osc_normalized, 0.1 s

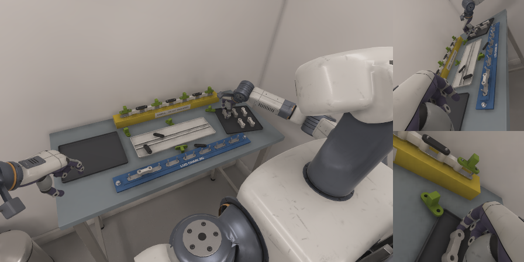R 683 -315 23, 0 0 -100, 96 -27 0, 35, tips 15 12 125, 15 80 125, 7 44 67, -10 40 59, -21 39 54. L 420 410 201, 13 -22 -97, -49 84 -26, 34, tips 15 -13 124, 15 -80 125, 7 -43 74, -10 -40 66, -22 -39 60. Base. Camera -21 321 712, 62 -41 -67, -49 -87 8

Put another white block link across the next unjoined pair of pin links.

[-0.011, 0.024, 0.039, 0.000, 0.000, 0.000, 0.58, 0.000, 0.000, 0.000, 0.000, 0.000, 0.000, 0.000, 0.000, -0.011, 0.001, 0.000, -0.010, -0.002, 0.004, -0.007, 0.000, 0.000, 0.000, 0.000, 0.000, 0.000, 0.28, 0.000, 0.000, 0.000, 0.000, 0.000, 0.000, 0.000, 0.000, 0.000, 0.000, 0.000, 0.000, 0.000, 0.000, 0.000, 0.000, 0.000, 0.000]
